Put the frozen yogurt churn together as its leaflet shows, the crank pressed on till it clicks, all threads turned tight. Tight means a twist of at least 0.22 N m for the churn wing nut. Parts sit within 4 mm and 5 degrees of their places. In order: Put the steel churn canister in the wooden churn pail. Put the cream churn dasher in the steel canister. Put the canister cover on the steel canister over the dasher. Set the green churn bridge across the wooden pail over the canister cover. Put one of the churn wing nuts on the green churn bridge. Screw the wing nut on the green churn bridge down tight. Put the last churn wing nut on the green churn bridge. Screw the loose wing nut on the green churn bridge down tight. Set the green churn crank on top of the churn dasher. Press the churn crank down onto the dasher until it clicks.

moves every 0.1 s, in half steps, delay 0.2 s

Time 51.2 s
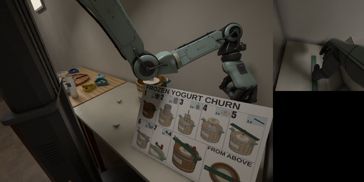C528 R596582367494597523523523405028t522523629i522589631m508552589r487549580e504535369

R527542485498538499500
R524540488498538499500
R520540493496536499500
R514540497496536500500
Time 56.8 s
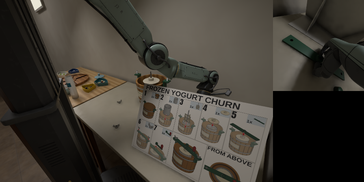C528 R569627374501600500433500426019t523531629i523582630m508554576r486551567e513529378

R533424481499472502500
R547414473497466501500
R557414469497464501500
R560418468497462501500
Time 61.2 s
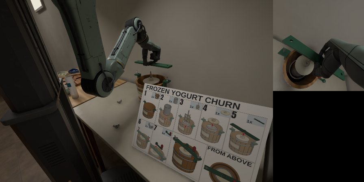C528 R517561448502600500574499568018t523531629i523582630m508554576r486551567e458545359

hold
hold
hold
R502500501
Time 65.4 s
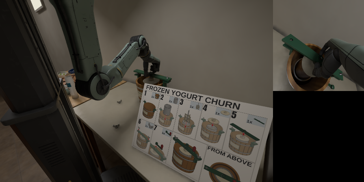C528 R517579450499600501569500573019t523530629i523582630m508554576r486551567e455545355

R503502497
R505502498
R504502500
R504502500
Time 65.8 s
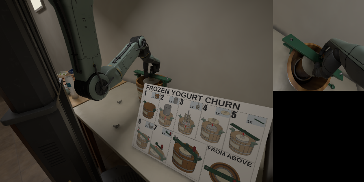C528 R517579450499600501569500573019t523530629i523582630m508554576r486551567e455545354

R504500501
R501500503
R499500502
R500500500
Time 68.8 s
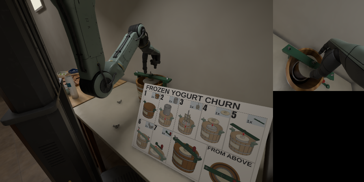C528 R517564450499600502569499573055t520504649i520603650m508553589r487549580e458545359

R500496500t500509500i500489500
Rt500509500i500489500
Rt500509500i500494500
Rt500510500i500496500 B497500500
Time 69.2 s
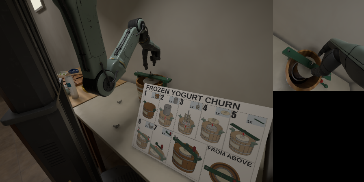C528 R517560450499600501569500573037t520515649i520589650m508553589r487549580e460545361

Rt500505500 B490500499
Rt500505499i500492499m500500499r500500499 B479500499
Rt500501499i500500499m499500500r500500501 B468500498
Rt500504500i500501500r500500501 B459500498
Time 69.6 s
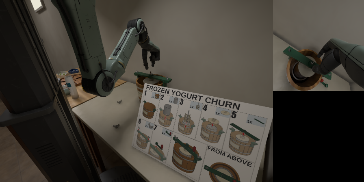C528 R515560449499600501569500573025t520524649i520584650m508553589r487549580e458545361

Rr500500501 B453500497
Rm500500501 B448500497
B444500497
B443500497
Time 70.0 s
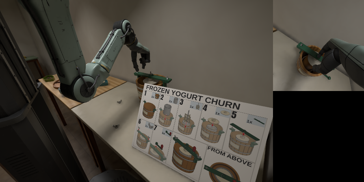C528 R497560441499600501569500572021t520528649i520583650m508553589r487549580e442545354

B445500497
B449500497
B455500497
B463500498
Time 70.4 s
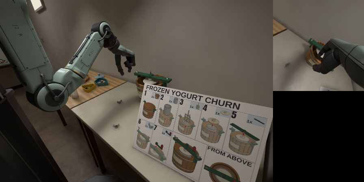C528 R475560430499600501570500572020t520529649i520584650m508553590r487549580e420545344

B472500498
B483500499
B493500500
hold
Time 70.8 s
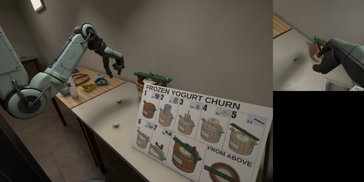C528 R462560424499600501570499571020t520529649i520584650m508553590r487549580e404545337

hold
hold
hold
hold
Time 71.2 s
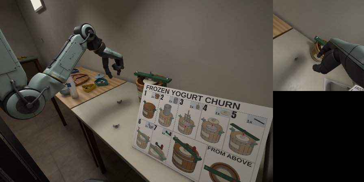C528 R462560424499600501570500571020t520529649i520584650m508553590r487549580e402545336

R499504504500496500500
R499514508500488500500
R498532518501480498500
R496550528501472498500
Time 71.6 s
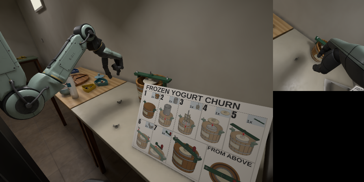C528 R461561424499600501568500573020t520529649i520584650m508553590r487549580e402545336

R493562536503466499500
R494568538505464498500
R496570539505464498500
R497570537503466497500
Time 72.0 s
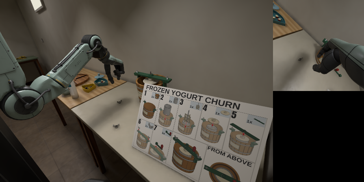C528 R460572431500600502550499586020t520529649i520584650m508553590r487549580e402545336

R497570537503464497500
R498570535504464499500
R498568535504464499500
R497568537504464499500
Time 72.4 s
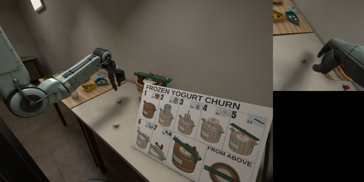C528 R459588439501600503525496597020t520529649i520584650m508553590r487549580e404545339

R497566537504464499500
R498564533504466499500
R497552525504474499500
R497538514504482499500
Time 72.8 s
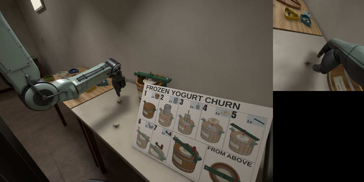C528 R459603447500600506497494600020t520529649i520584650m508553590r487549580e410545346

R500520506503490499500
hold
hold
hold
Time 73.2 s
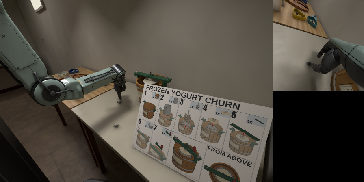C528 R459610450500600508485492599020t520529649i520584650m508553590r487549580e414544351

hold
R500516500t500503500i500497500
R500534500t499506500i500494500
R500540500i500494500
R500536500t500506500i501494500
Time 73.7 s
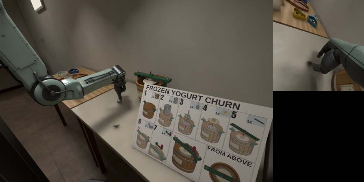C528 R459613450500600508486492599018t520530649i520582650m508553590r487549580e414544351

R500526500t500505500i501494500
R500518500t500505500i500494500
Rt500505500i500494500
Rt500505500i500494500
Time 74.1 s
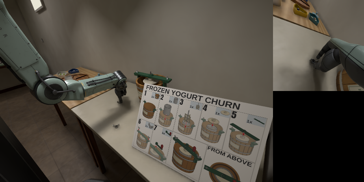C528 R459620450500600508486492599007t519537649i521575651m508553590r487549580e415543352

Rt500506500i501494500
Rt500506500i501493500
Rt500506500i501494500
Rt500506499
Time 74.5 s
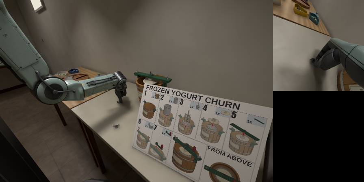C528 R459620450500600508486492599000t519543649i522568651m508553590r487549580e415543352

Rt501504498i501494498m500500499r500500499
Rt501508497i502490497m500500497r500500497
Rt501513495i502485494m500499496r500500496
Ri502486495m500500496
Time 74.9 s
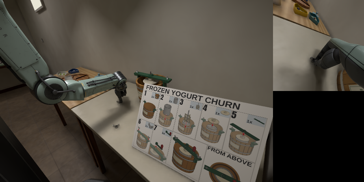C528 R459620450500600508486492599000t520546649i522565651m508553589r487549580e415543352

Rt501514495m500500496r500500496
Rm500500496
R502498501t502513496m500500496r500500497
R502486501m500500496r500501497
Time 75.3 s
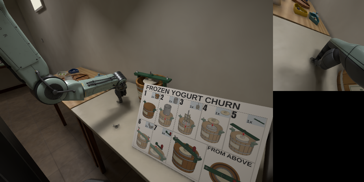C528 R459620450500600508486492599000t519547648i522564651m508553584r487549575e415543352

R502468501500498500500
R506442502499494502500m500500496r500501497
R515420506497490501500
R527406514497484501500m500501497r500501497
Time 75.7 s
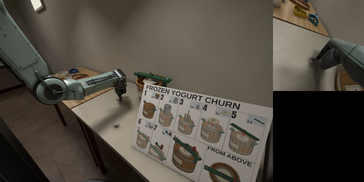C528 R459615450500600508484492598000t519547649i522564651m508552580r487550571e415543352

R537402522496480501500
R543402528496478501500
R546404532497478501500r500501499
R548406537497478501500
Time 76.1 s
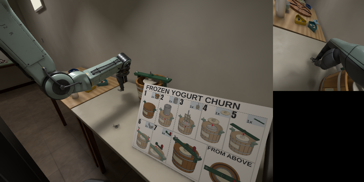C528 R465595454499600506472494596000t519547649i522564651m508553576r487551568e421542357

R551410540497478501500
R556416546501478503500
R561426550503480503500
R562446546503482503500
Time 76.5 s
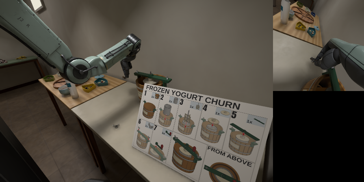C528 R476574462497600505457495590000t519547649i522564651m508554576r487551568e435534371

R560466539503486503500
R555480535504488501500
R545498527504488501500
R534514519502490501500
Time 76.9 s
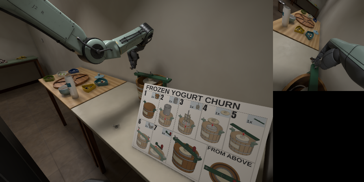C528 R490564472494600506445491583000t519547649i522564651m508554576r487551568e451519384

R518514509502494501500
R506504502
R501500498
hold
